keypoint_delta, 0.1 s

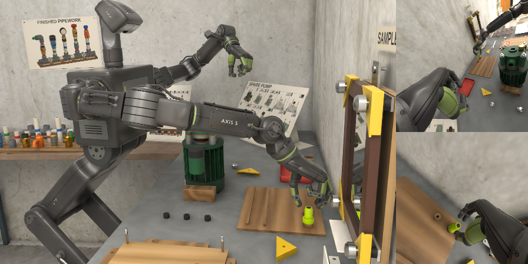R 261 412 828, 0 100 0, 100 0 -10, 32, tips 15 23 124, 24 70 125, 6 70 125, -10 40 66, -22 39 59. L 144 150 1369, -9 97 -24, -57 15 81, 8, tips 18 -30 106, 18 -64 108, 6 -44 74, -10 -40 66, -22 -39 60. Base. Camera 487, -1 25 97, 100 5 0

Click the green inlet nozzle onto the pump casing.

R500516500499500499499500499t499500500i500500500m500500500r500500500l500500500 L500500500497501504502499497t500500500i500500500m500500500r500500500l500500500
